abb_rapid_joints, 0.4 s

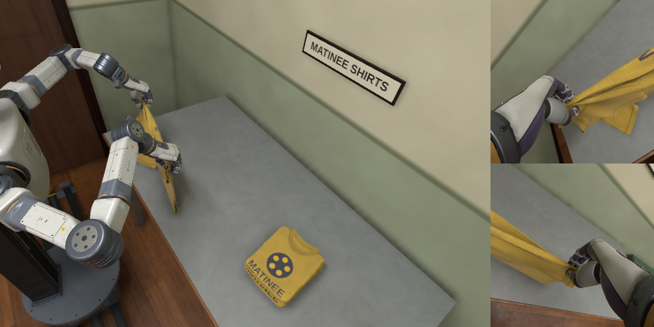R joints 99 54 -80 119 70 -87 64, 527 -195 252, 0 0 -100, 100 0 0, 2, tips 16 41 123, 21 59 125, 4 56 125, -12 52 121, -27 54 109. L joints 97 54 -77 119 69 -88 64, 527 197 252, -1 -1 -100, -100 -1 1, 4, tips 17 -40 122, 21 -59 125, 4 -58 124, -13 -56 122, -28 -57 109. Torso joints 635. Base. Camera 391 -936 1026, 36 60 -71, 89 -44 8
T_ROB_R: MoveAbsJ [99.1,54.1,-79.9,118.9,69.9,-86.6,64.0], vmax, fine, tool0;
T_ROB_R: g_MoveTo 1.6;
T_ROB_R: Set_thumb [15.7,40.5,123.2];
T_ROB_R: Set_index [20.5,58.7,125.1];
T_ROB_R: Set_middle [3.8,55.6,125.3];
T_ROB_R: Set_ring [-12.2,51.9,121.4];
T_ROB_R: Set_little [-27.2,53.5,109.0];
T_ROB_L: MoveAbsJ [96.9,54.0,-77.2,118.6,69.5,-88.0,63.5], vmax, fine, tool0;
T_ROB_L: g_MoveTo 3.7;
T_ROB_L: Set_thumb [16.6,-40.2,122.3];
T_ROB_L: Set_index [20.9,-59.2,124.7];
T_ROB_L: Set_middle [4.0,-58.5,124.3];
T_ROB_L: Set_ring [-12.6,-55.6,121.7];
T_ROB_L: Set_little [-27.9,-56.6,109.1];
Set_torso [635.5];
Set_base [0.0,0.0,0.0];

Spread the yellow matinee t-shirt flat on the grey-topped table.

T_ROB_R: MoveAbsJ [93.5,50.7,-82.5,110.8,64.6,-80.7,60.6], vmax, fine, tool0;
T_ROB_R: g_MoveTo 0.0;
T_ROB_R: Set_thumb [16.8,51.6,119.2];
T_ROB_R: Set_index [20.2,50.9,122.3];
T_ROB_R: Set_middle [4.1,51.2,123.4];
T_ROB_R: Set_ring [-12.2,51.8,121.4];
T_ROB_R: Set_little [-27.1,53.5,109.0];
T_ROB_L: MoveAbsJ [91.3,50.9,-79.8,110.7,64.0,-81.6,60.3], vmax, fine, tool0;
T_ROB_L: g_MoveTo 0.0;
T_ROB_L: Set_thumb [16.4,-47.4,119.7];
T_ROB_L: Set_index [20.6,-53.3,122.7];
T_ROB_L: Set_middle [4.1,-56.5,123.5];
T_ROB_L: Set_ring [-12.5,-55.0,121.5];
T_ROB_L: Set_little [-27.9,-57.2,109.1];
Set_base [0.0,0.1,0.0];
